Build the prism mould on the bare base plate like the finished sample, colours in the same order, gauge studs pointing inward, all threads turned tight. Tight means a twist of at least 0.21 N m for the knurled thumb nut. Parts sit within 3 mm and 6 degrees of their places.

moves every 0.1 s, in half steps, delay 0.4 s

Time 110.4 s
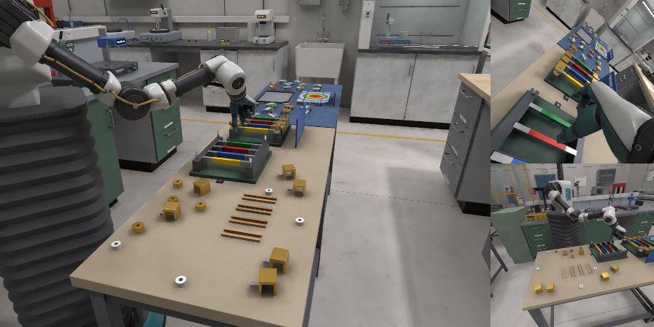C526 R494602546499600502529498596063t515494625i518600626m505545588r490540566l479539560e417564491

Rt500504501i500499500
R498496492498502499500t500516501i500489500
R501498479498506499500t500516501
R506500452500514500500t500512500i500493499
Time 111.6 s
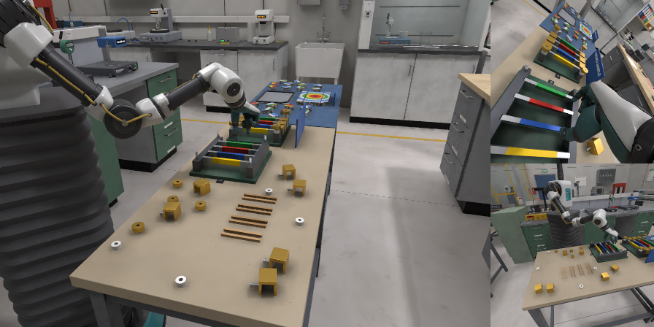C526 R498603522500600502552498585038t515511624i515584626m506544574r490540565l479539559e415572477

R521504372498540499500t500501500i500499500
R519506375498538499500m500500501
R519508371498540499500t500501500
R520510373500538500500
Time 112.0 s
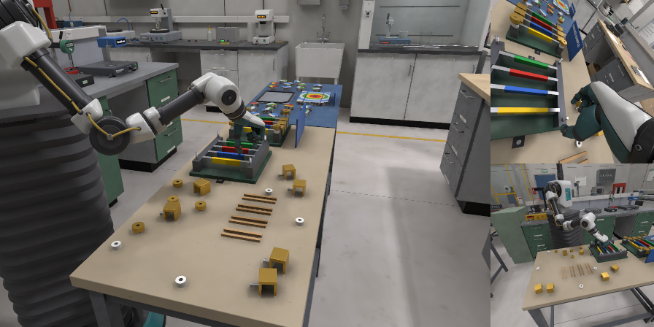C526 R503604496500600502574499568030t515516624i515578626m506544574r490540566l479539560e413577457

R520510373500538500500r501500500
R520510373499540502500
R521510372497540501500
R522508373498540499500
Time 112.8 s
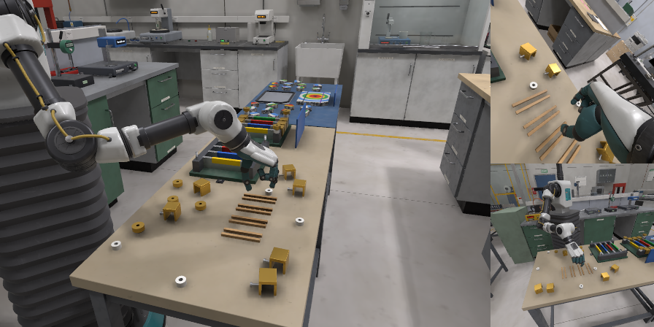C526 R512609443500600501598500519030t515515624i515578626m506543574r491540566l479539560e410569419

R520512381498538499500
R516514399498532499500
R511518422498524499500
R507516455498514499500
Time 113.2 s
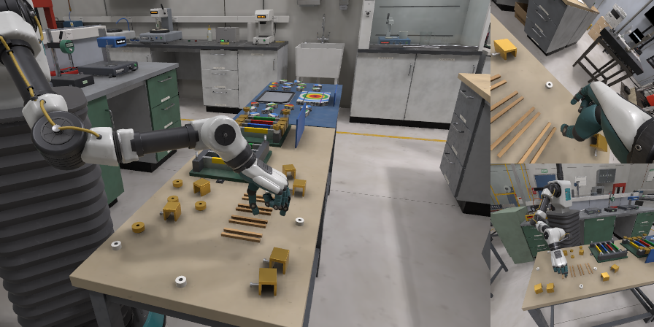C526 R516612417500600501600500491030t515515624i515578626m506543574r491540566l479539560e411562410

R503512480498508499500
R499506494
hold
hold
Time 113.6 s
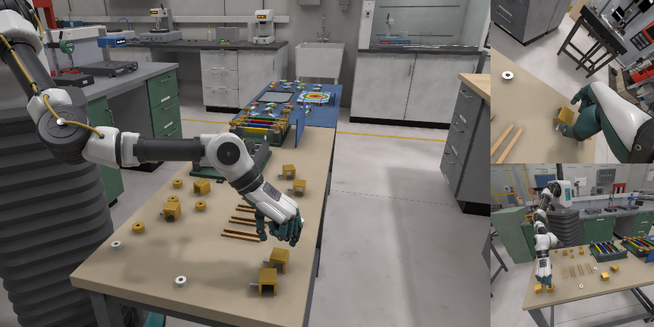C526 R519616397500600501596500471030t515515624i515578626m506543574r491540566l479539560e414559410

R498504503
R498512503
R496522502
R496526500
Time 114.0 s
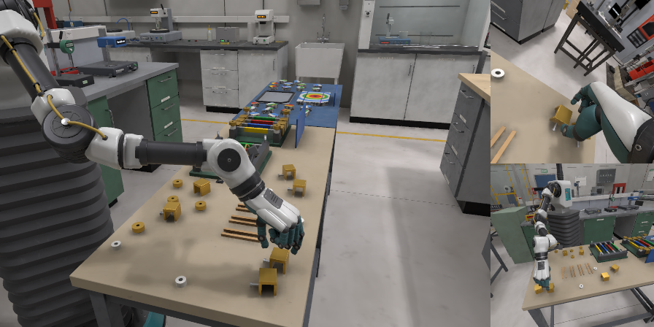C526 R520617395500600500595500469030t515515624i515578626m506543574r491540566l479539560e416559412

R496522502
R498512503
R497504501
hold
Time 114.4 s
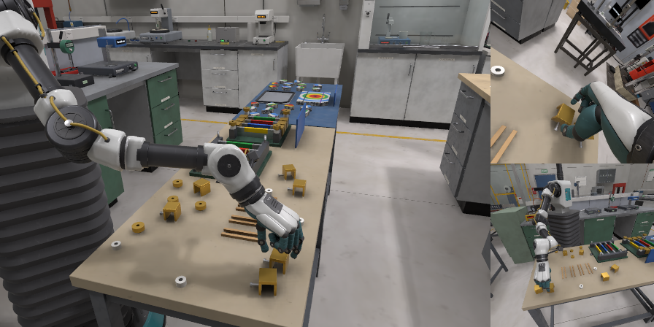C526 R520621396500600500595500469030t515515624i515578626m506543574r491540566l479539560e416560413

R496496502
hold
hold
hold
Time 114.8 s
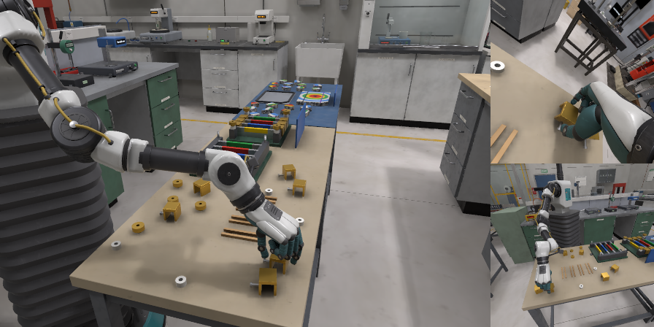C526 R520624396500600500595500469030t515515624i515578626m506543574r491540566l479539560e417561416

Rt500505500i500494500
hold
Rt500505500i500494500
Rt500504500i500494500
Rt500504500i500494500
Rt500504500i500499500
Rt500502499i500496499
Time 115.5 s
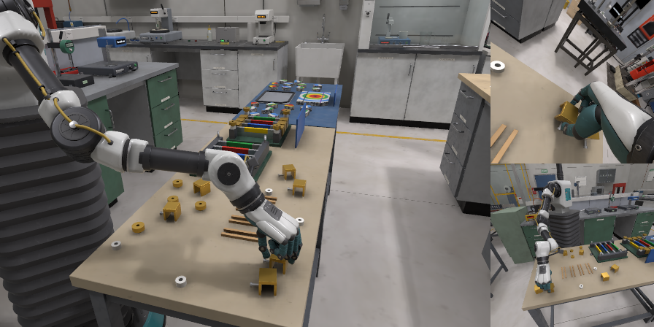C526 R520624396500600500595500469024t515519624i515573626m506543574r491540566l479539560e417561416

Rt500507499i501491498m500500498r499500498l500500499
Rt501512497i502485496m500500497r500500497l500500497
Rt501515497i502484496m500500497r500500497
Rm500500497r500500497l501500497
Rm500500497r500500497
R497496501500502500500m500500497r500500497l501501498
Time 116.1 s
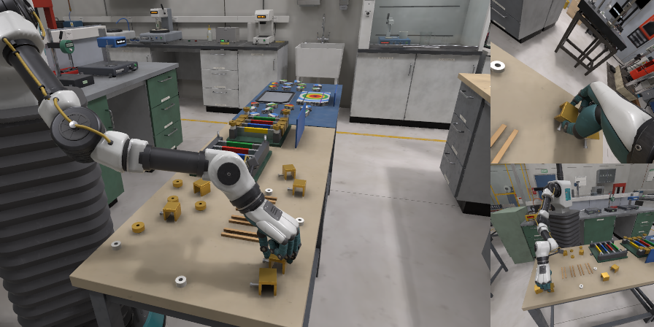C526 R520624396500600500595500469019t515522624i515569626m506544574r490540566l479539559e417561416

Rm500500497r500500497l500500498
R496494502
R496486502m500500497r500501497l500500498
R496476502500498500500
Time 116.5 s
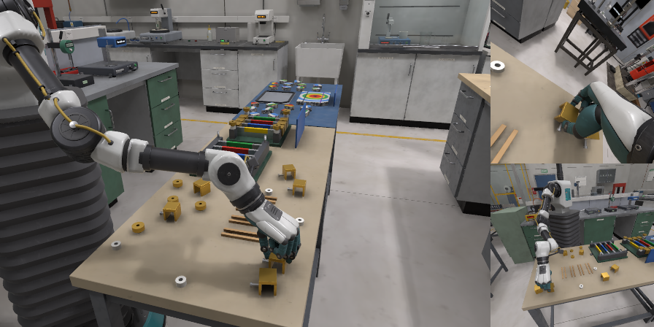C526 R520624396500600500595500469018t515523624i515567625m506544570r490540562l479539556e417561416

R497456501t501515496m500500497l500501498
R497438501
R499418502m500501498r499501499l500501499
R497408501
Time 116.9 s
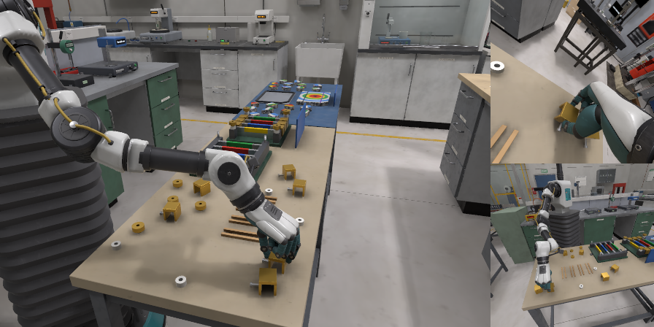C526 R520624396500600500595500468018t515523624i515567625m506544566r491540559l479539553e417561416

R497414501
R497428501t501515497r500502499l500501499
R496448502
R498464503
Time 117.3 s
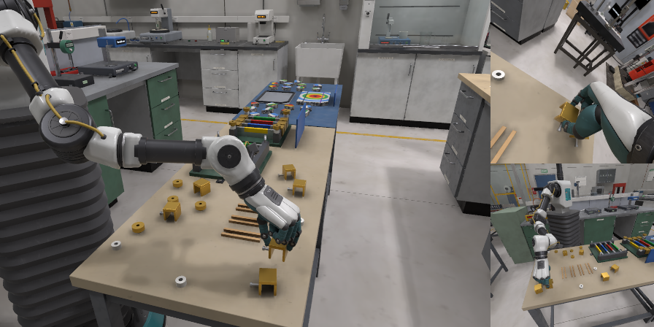C526 R520614396500600500595500469018t515523624i515568626m506544563r490541557l479540552e415558409

R498480503
hold
R497494501
hold
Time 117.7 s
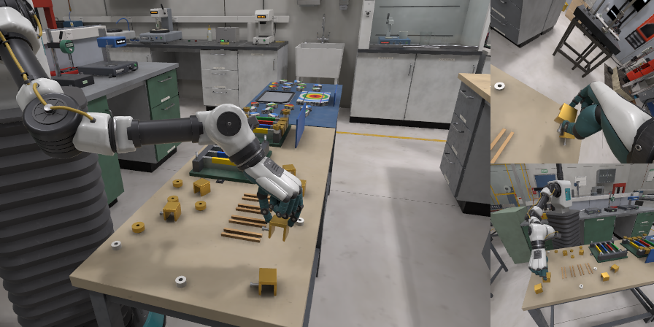C526 R520600396500600500595500469018t515523624i515568626m506545563r490543556l478541551e414551402

hold
B500500503
B498499513
B497498528
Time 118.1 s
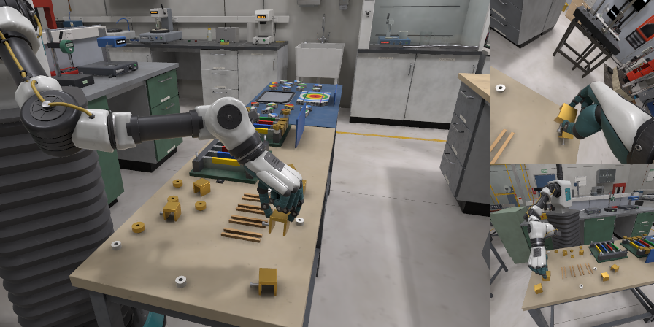C526 R520598396500600500595500469018t515523624i515568626m506545563r490543556l478542550e414550401

B495497544
B494495555
B492494565
B491494573
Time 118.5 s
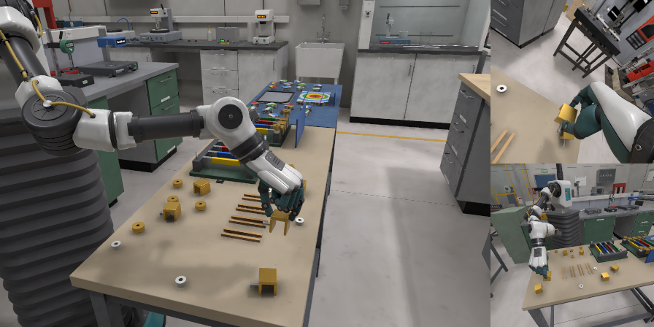C526 R521598398500600500595500470018t515523624i515568626m506545563r490543556l478542550e415550402

B491494575
B491493576
B492493573
R497496501 B493494566
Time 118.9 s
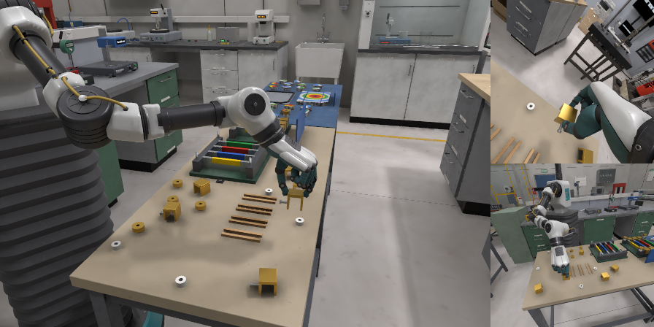C526 R532598423500600500599500485018t515523624i515568626m506545563r490543556l478542550e427550411

B494495557
B495497544
B496498531
B498499516
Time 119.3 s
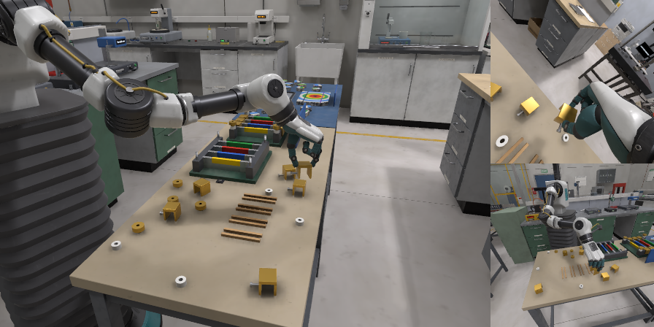C526 R541598461500600500600500507018t515523624i515568626m506545563r490543556l478542550e441550427

hold
hold
hold
hold
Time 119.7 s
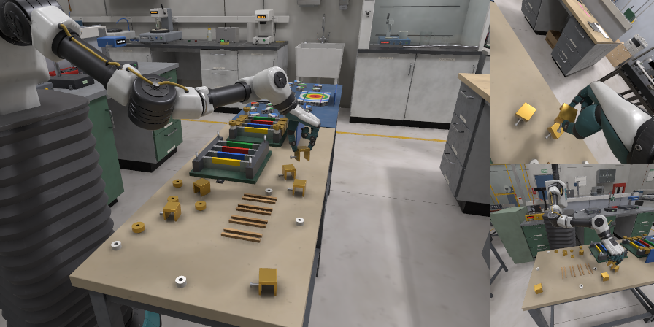C526 R543598486500600500598500520018t515523624i515568626m506545563r490543556l478542550e448550438

R490496505500502500500
R479496511503506499500
R462496519504514500500
R447496528506520501500
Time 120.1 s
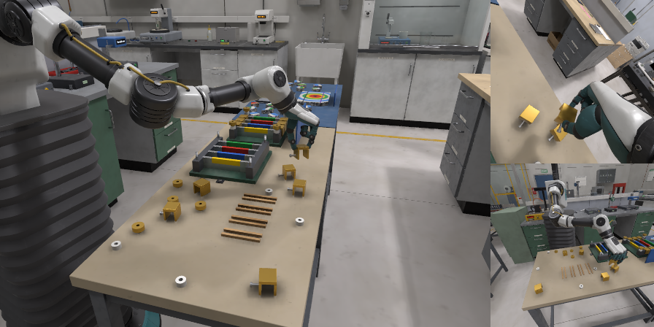C526 R543598487500600500598500521018t515523624i515568626m506545563r490543556l478542550e449550439

R427498542510528504500
R412500551512534503500
R404502556513538501500
R402504559514538500500
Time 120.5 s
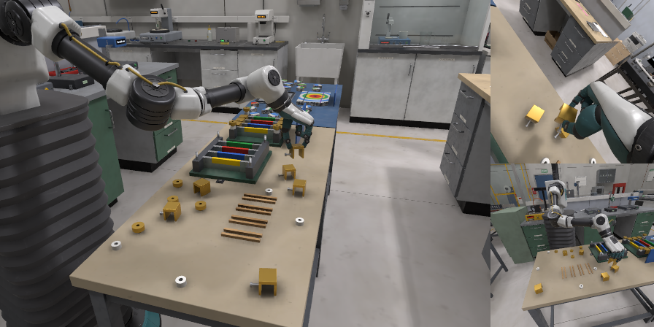C526 R538598490500600502599500514018t515523624i515568626m506545563r490543556l478542550e448550437

R413512552512534500500
R429522543509526501500
R454530528504518500500
R477530514503510499500
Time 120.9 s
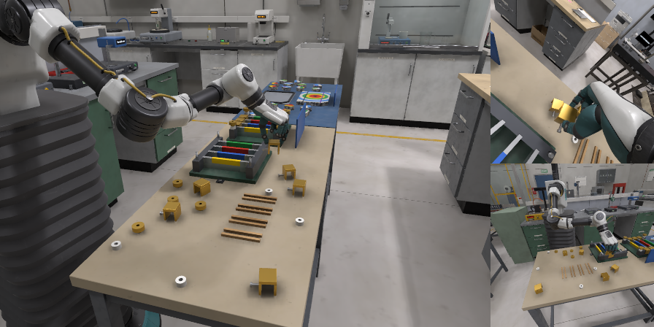C526 R521599500501599511600500490018t515523624i515568626m506545563r490543556l478542550e443557436

R490524505
R494516501
hold
R497498501
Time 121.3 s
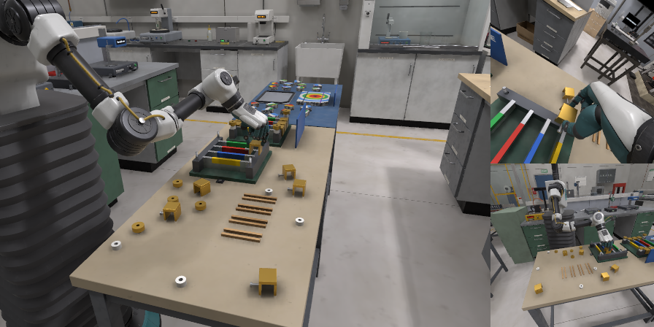C526 R508604508503599516596501474018t515523624i515568626m506545563r490543556l478542550e433570444

hold
hold
hold
R497498501501500498500
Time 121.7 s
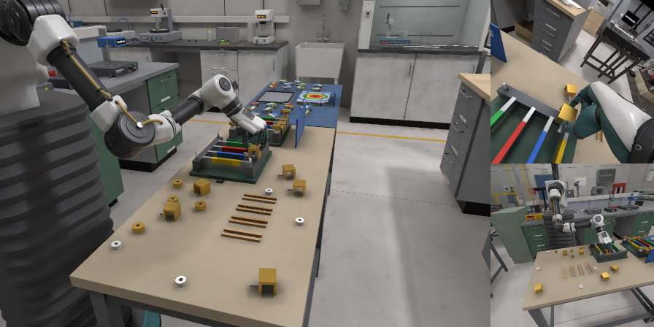C526 R508607509504599516596501473018t515523624i515568626m506545563r490543556l478542550e430572445

R497502501503500495500
R496506500503500495500
R496508500502500497500
R497506501
R497504501501500498500
hold
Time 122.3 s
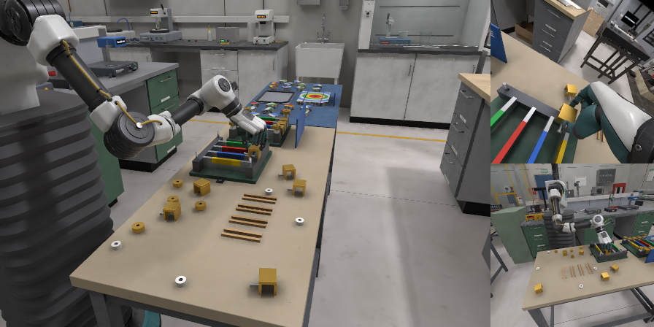C526 R508608509505598517596500473018t515523624i515568626m506545563r490543556l478542550e430573445

hold
hold
R498504499
R498514499
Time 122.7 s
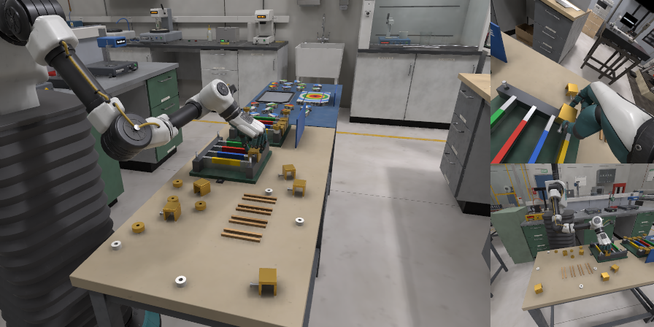C526 R508610509506598518596499473018t515523624i515568626m506545563r490543556l478542550e428574445

R497524501
R499526502501500498500
R497520501
R497510501
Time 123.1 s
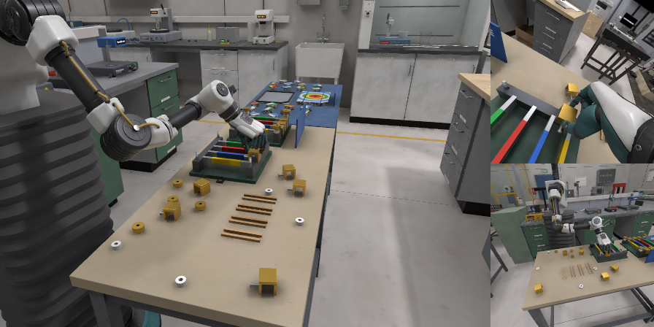C526 R508611509507598519596498473018t515523624i515568626m506545563r490543556l478542550e428574444

R497502501
hold
hold
Rt501508499i501493499
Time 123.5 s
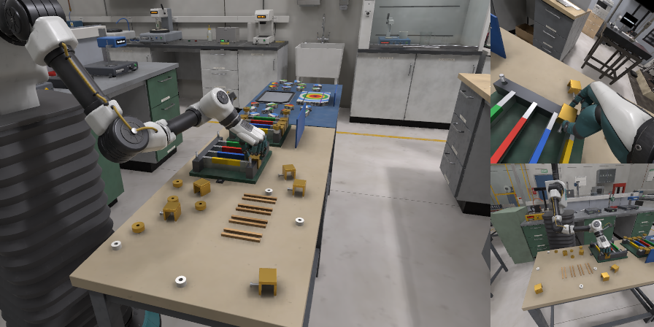C526 R508616509507598519596498473018t515523624i515568626m506545563r490543556l478542550e426576446

R499500502500502500500t500501500i500500501
Rt500498500i500502500
Rt500496500i500504500
R497492501t500493500i500508499m500499503r500499502l500499501
R497482501500498500500t500495500m500499506r500497503l501498505
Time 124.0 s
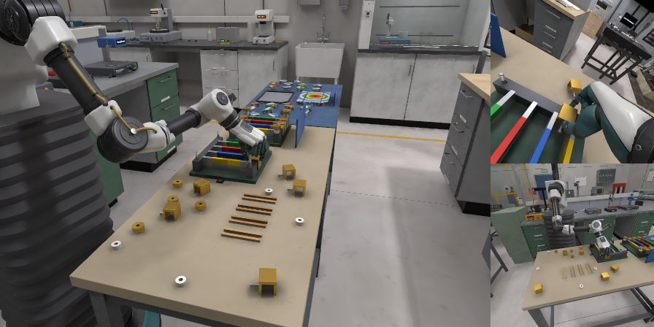C526 R508617508507598519596498473019t515523624i515568626m506545563r490543556l478542550e425576446

R497466501t500499500i500503500m500500506r500498506l500499504
R497454501m500500506r500499504l501498504
R499444502m500500505l500499504
R497444501m500500504r500500502l501500504
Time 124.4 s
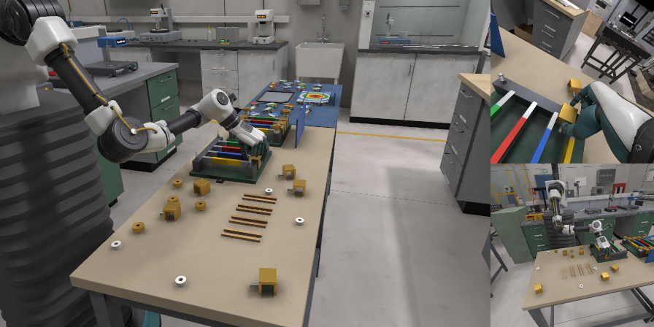C526 R508616509508598519596498472027t515517624i515575626m506544565r490542557l478541551e425576446

R500452500r500500502
R498466499r500500502
R499482502m500500501r500500502l500500501
Rr500500502
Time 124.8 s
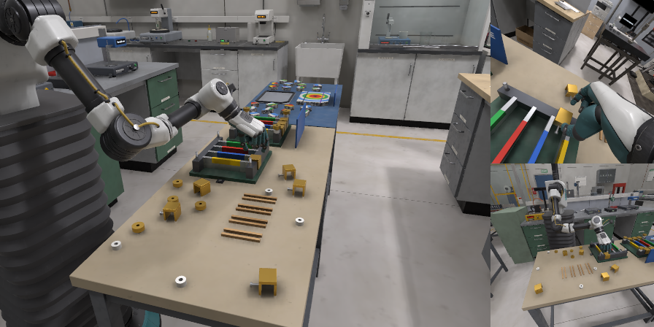C526 R508608509507598519596498473028t515517624i515576626m506544572r490540562l478539557e428573444

Rr500500502
R497496501
hold
R503498495t500498500i500502500
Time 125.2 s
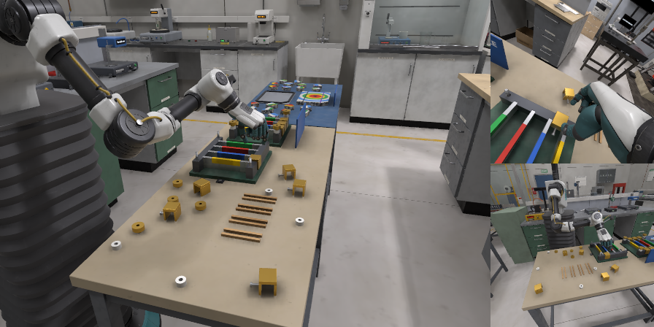C526 R508602508507598519596498473028t515517624i515576626m506544574r490540564l479539559e432570442

R513502487497500501500
R531506470494500501500
R551514452491500504500
R572520434488500504500
R583526422487500506500
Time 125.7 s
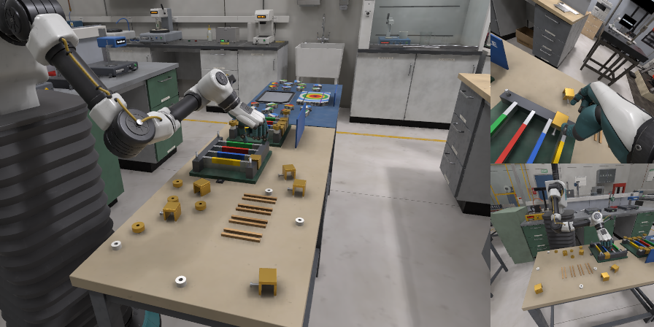C526 R508602508507598519596498473028t515517624i515576626m506544574r490540566l479539560e432570442

R589528414485500505500
R588530416485500505500
R575530429486500503500
R558530444490500501500
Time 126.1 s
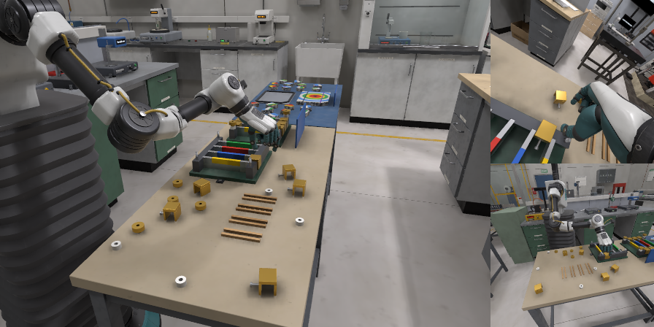C526 R518606499505599513596499473030t515516624i515578626m506544574r490540566l479539560e437564438

R538526462493500500500
R517518480496500500500
R504510493
R497504501
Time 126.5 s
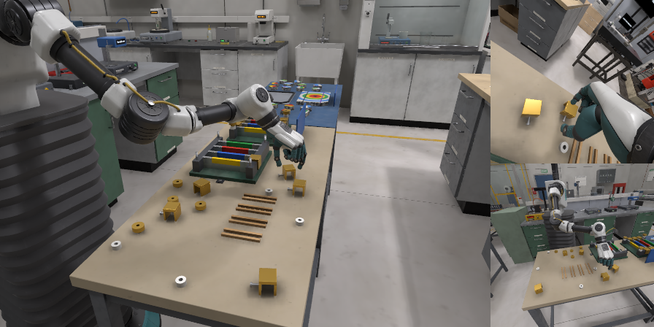C526 R535612482500600504596501473030t515516624i515578626m506544574r490540566l479539560e442560442

hold
hold
hold
hold
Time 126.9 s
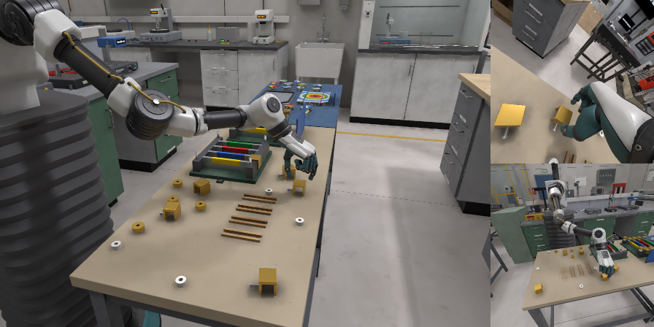C526 R541617476500600501596501473030t515516624i515578626m506544574r490540566l479539560e443560447

R498502499
R497512498
R496522500
R496526500
R497522501
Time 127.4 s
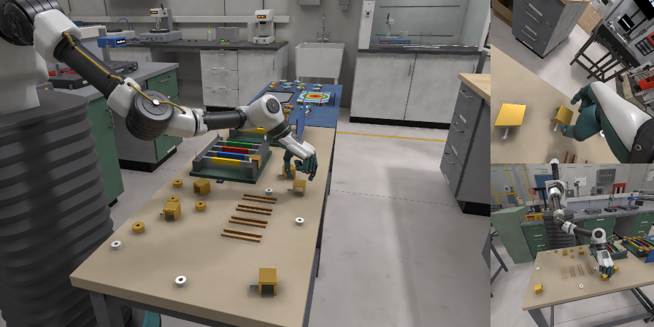C526 R541618476500600500596500473030t515516624i515578626m506544574r490540566l479539560e443561447

R498512499
R497504501
hold
hold
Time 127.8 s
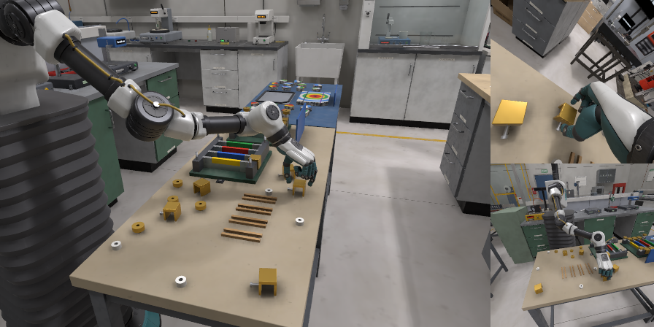C526 R541623476500600500596500473030t515516624i515578626m506544574r490540566l479539560e442562449

hold
Rt500506500i500494500
hold
Ri500493500
Rt500504500i500493500
Rt500504500i500493500
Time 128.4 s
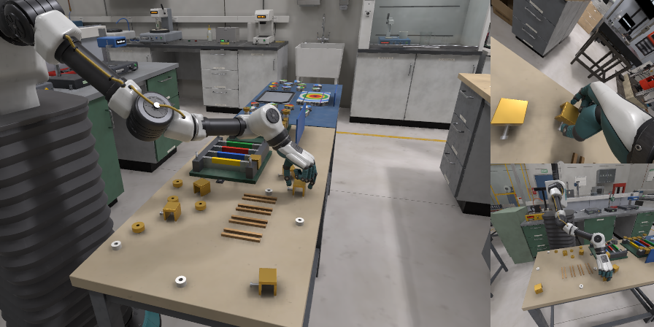C526 R541624476500600500596500473030t515516624i515578626m506544574r490540566l479539560e442563451

Rt500504500i500498499
Rt500504499i500494498
R496496500t500509498i501489497m500500497r500500498l500500498
Rt501514497i502483496r500500497l501500497
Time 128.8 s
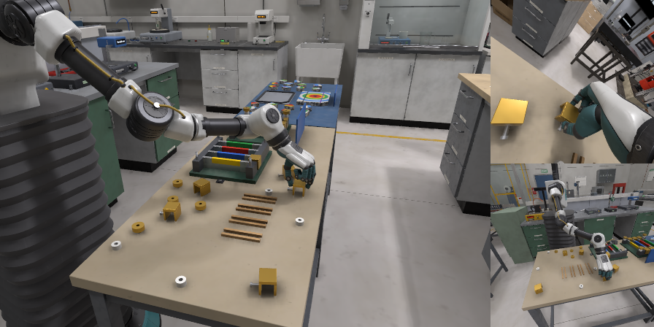C526 R541624476500600500596500473020t515522624i515570626m506544574r490540566l479539560e442563451

Rt501514497m500500497
Rt501515496m500500497r500500497l501501497
R497494501498502499500m500500497r500500497
Rm500500497r500500497l500500498
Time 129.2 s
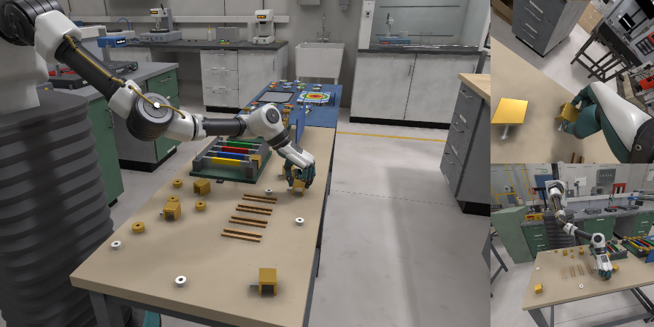C526 R541624476500600500596500473018t515523624i515568625m506544573r490540565l479539558e442563451

Rt501515497m500500497r500500497l500500498
R497490501
R497482501500498500500m500500497r500501497l500501498
R490468508
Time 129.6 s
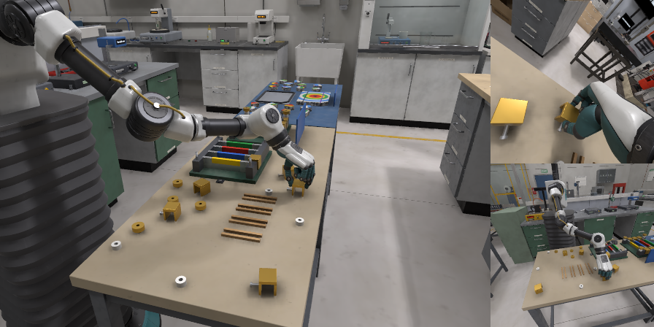C526 R541624476500600500596500472018t515523624i515567626m507544569r490540561l479540555e442563451

R483452520m500500497l500501498
R470440540m500501498r499501499
R458434561
R443440580
